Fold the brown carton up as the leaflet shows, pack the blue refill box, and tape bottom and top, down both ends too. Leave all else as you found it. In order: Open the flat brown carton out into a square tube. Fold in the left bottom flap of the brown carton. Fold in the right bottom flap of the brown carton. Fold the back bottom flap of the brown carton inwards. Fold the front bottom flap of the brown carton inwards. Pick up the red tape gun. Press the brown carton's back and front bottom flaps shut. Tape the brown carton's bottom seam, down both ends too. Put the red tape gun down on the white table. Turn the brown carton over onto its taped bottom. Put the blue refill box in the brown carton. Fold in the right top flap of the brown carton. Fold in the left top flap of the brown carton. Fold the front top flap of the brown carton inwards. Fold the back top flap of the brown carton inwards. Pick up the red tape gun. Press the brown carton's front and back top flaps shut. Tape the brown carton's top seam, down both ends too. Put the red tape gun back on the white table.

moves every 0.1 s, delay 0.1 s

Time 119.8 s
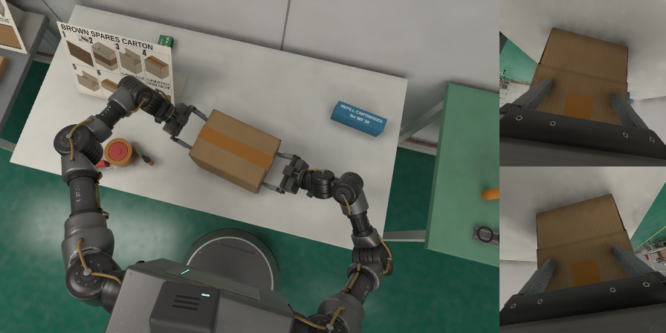C577 R519786313429562534456500410110e595759238 L457786344570562466544500590110e381721314

hold
R492498504502501500500 L509499496500501498500
R491489504508500499500 L509489495505501494500
R491479504514500497500 L509480495511501491500
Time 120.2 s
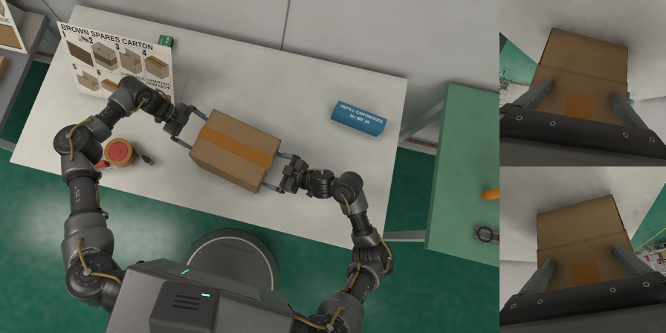C577 R520785313430562536456503410110e596759237 L457785344571562468544497590110e379721313

R491476503518500495500 L508478494514501489500
R491482502518500495500 L509483493514501488500
R492488503518499496500 L509489494514502488500
R492490504518499496500 L510491495514502488500
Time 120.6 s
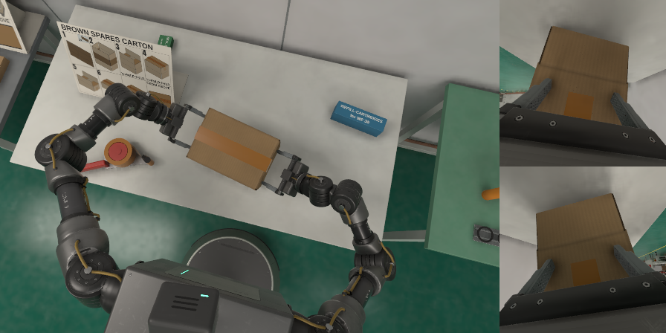C577 R519778313435558550458527413110e597760232 L457778344579558480542472586110e367722306

R492492503518499495500 L510493495514502488500
R491492502518499495500 L509494494514502488500
R491494502518498495500 L509496494514503488500
R492496503518498496500 L509497494514503488500
